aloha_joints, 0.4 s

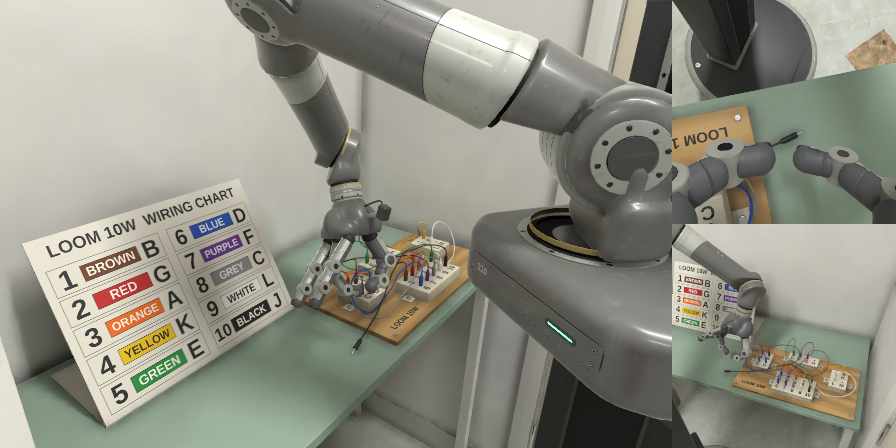R joints 29 64 -54 113 -102 -83 67, 193 -339 107, -6 46 -89, 94 32 11, 13, tips 0 -19 158, 30 125 157, 0 17 160, -30 125 157. Torso joints 848. Base. Camera 464 377 562, -27 -88 -38, -96 29 1
[0.502, 1.110, -0.935, 1.965, -1.775, -1.454, 1.176, 0.08, 0.000, -0.019, 0.158, 0.030, 0.125, 0.157, 0.000, 0.017, 0.160, -0.030, 0.125, 0.157, 0.848, 0.000, 0.000, 0.000]

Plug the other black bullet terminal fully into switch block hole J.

[0.654, 1.127, -0.864, 1.916, -1.698, -1.547, 1.409, 0.09, 0.000, -0.019, 0.158, 0.030, 0.125, 0.157, 0.000, 0.017, 0.160, -0.030, 0.124, 0.157, 0.848, 0.000, 0.000, 0.001]
